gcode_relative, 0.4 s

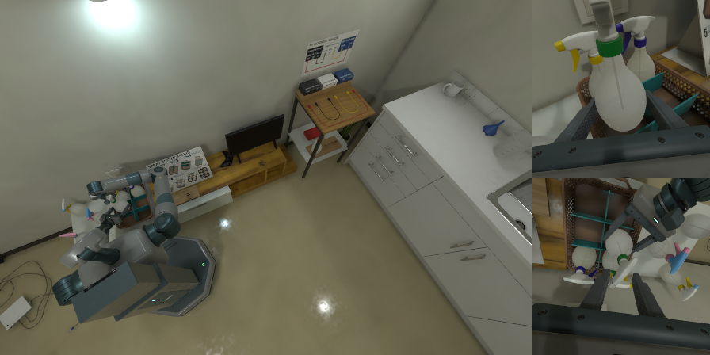R 606 23 274, 31 14 -94, 11 98 18, 45. L 614 41 86, 69 -52 -50, -61 -80 0, 89. Base. Camera -426 -447 1708, 32 -30 -90, -61 -79 4

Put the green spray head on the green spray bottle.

T1 G91 G1 X5.1 Y12.0 Z-2.6 A-3.7 B10.2 C-13.1 S44.9
T2 G91 G1 X0.1 Y0.3 Z0.0 A0.0 B0.0 C0.0 S79.1
